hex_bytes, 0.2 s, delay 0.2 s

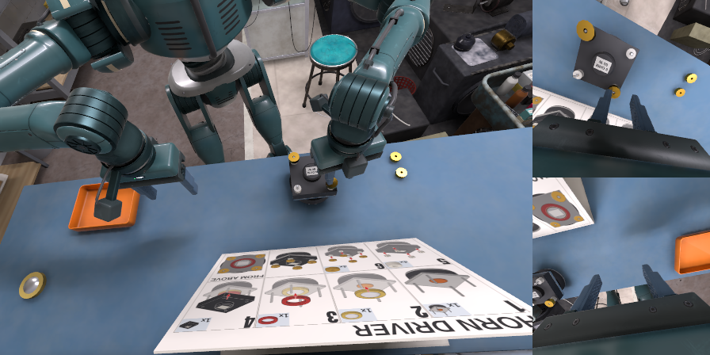R -236 424 198, -1 100 1, -100 -1 -8, 72. L 87 478 237, 0 100 0, 97 0 25, 33. Base. Camera 587, -12 89 45, 99 13 0

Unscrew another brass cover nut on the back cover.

8008008008008008005877F47E58157FF8008FBB3C800800800
